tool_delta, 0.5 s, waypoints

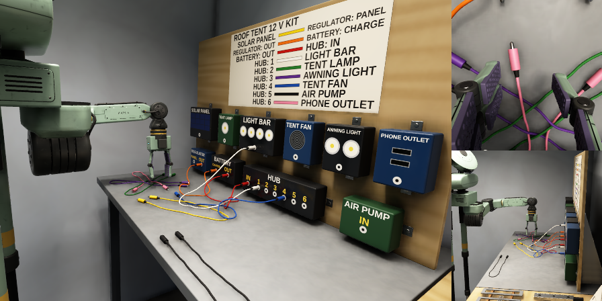R -251 282 1073, 7 99 -11, -84 0 -55, 54. Base. Camera 350, 1 16 99, 100 -5 0

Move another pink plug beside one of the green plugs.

R505483499501500493500
